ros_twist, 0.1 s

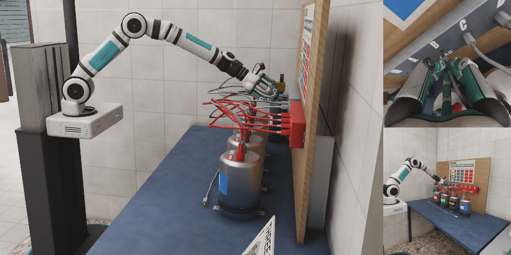R 863 189 300, 83 -2 -55, -55 -6 -83, 10, tips 0 -12 146, 12 -4 146, 9 11 147, -9 10 146, -11 -4 147. Base. Camera 868 -1380 635, -21 93 -29, 97 23 0

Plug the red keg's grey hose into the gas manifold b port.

twist: {linear: {x: 0.000, y: 0.000, z: 0.000}, angular: {x: 0.00, y: 0.00, z: 0.00}}
gripper: {position: 0.000}
thumb: {thumb_x: 0.000, thumb_y: 0.000, thumb_z: 0.000}
index: {index_x: 0.000, index_y: 0.000, index_z: 0.000}
middle: {middle_x: 0.000, middle_y: 0.000, middle_z: 0.000}
ring: {ring_x: 0.000, ring_y: 0.000, ring_z: 0.000}
little: {little_x: 0.000, little_y: 0.000, little_z: 0.000}
cmd_vel: {linear: {x: 0.000, y: 0.000}, angular: {z: 0.00}}
